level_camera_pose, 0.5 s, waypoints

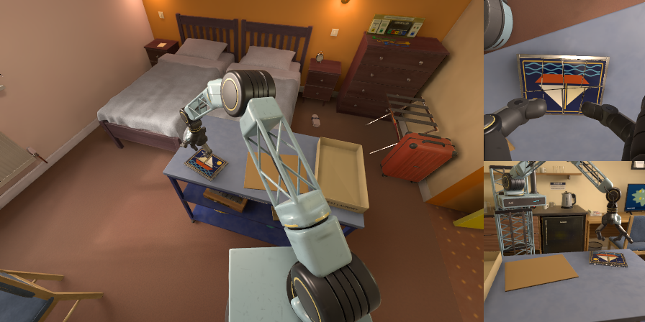R -239 836 738, -1 100 0, -80 -1 60, 49, tips 0 -37 158, 30 122 159, 0 35 161, -30 125 156. Base. Camera 1801, 0 78 63, 100 0 0
R440709435499600500420499560049t500500500i500500500m500500500r500500500 B500500500

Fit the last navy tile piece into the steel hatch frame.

R441708435500600500420500560049i500504496m500501500
